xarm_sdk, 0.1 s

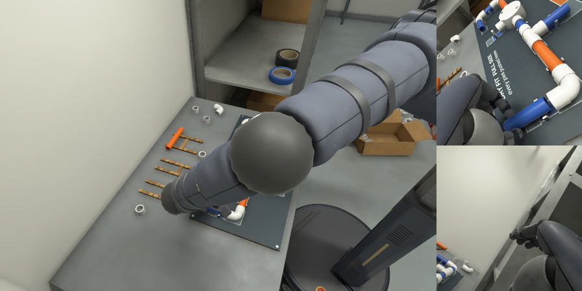R 258 -102 151, 61 61 -50, 36 35 86, 96, tips 15 -12 123, 21 106 124, 4 106 125, -13 107 122, -28 104 102. L 292 519 31, 0 0 -100, -52 85 0, 6, tips 15 -32 124, 16 -61 125, 7 -45 63, -10 -42 56, -22 -42 51. Camera -36 718 700, 54 -41 -73, -61 -79 -1
right.set_servo_cartesian([258.4, -101.6, 151.5, 120.2, 0.1, 134.8])
right.set_gripper_position(850)
right.move_thumb(15.0, -12.1, 123.1)
right.move_index(21.1, 105.7, 124.2)
right.move_middle(4.0, 106.4, 125.3)
right.move_ring(-12.5, 106.7, 121.6)
right.move_little(-28.1, 104.4, 102.2)
left.set_servo_cartesian([291.7, 518.8, 30.6, 179.8, 0.2, -148.6])
left.set_gripper_position(55)
left.move_thumb(15.0, -31.7, 124.2)
left.move_index(15.7, -60.9, 125.3)
left.move_middle(6.9, -45.0, 63.0)
left.move_ring(-10.3, -41.9, 56.2)
left.move_little(-21.8, -41.7, 51.2)

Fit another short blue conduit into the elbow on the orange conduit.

right.set_servo_cartesian([258.5, -101.8, 151.4, 120.2, 0.1, 134.6])
right.move_thumb(14.9, -12.0, 123.1)
right.move_index(21.1, 105.6, 124.3)
right.move_middle(3.9, 106.3, 125.3)
right.move_ring(-12.6, 106.7, 121.6)
right.move_little(-28.2, 104.3, 102.2)
left.set_servo_cartesian([288.7, 517.3, 28.5, 179.7, 0.5, -148.5])
left.set_gripper_position(0)
left.move_thumb(16.6, -48.6, 118.7)
left.move_index(18.1, -44.6, 119.1)
left.move_middle(6.9, -45.1, 63.0)
left.move_ring(-10.5, -42.1, 56.1)
left.move_little(-21.2, -41.3, 51.3)
